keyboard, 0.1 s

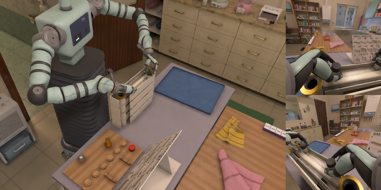R -30 873 956, 26 67 69, 93 0 -36, 20, tips 13 17 104, 12 62 106, 5 36 62. L 71 871 1096, -32 67 -67, -90 0 44, 19, tips 13 -17 104, 13 -62 106, 5 -36 62. Base. Camera 1968, 3 69 72, 100 -4 0

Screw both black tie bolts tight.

R> r1 q1 L> w1 q1
